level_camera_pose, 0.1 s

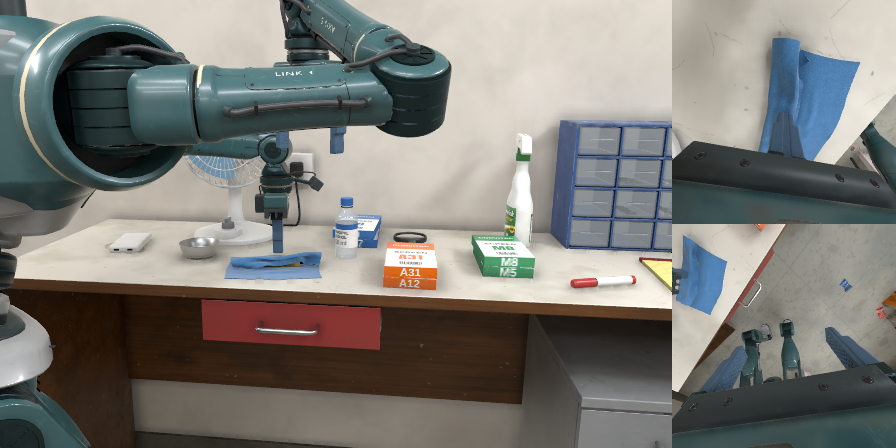R -42 75 906, 0 100 0, 72 0 -69, 110. L -122 320 1205, 1 100 0, 5 0 -100, 0. Base. Camera 469, 0 22 98, 100 -1 0
R490519476500600500572500431110 L470580551501600500505500400000 B500500500

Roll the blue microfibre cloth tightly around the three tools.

L470581551
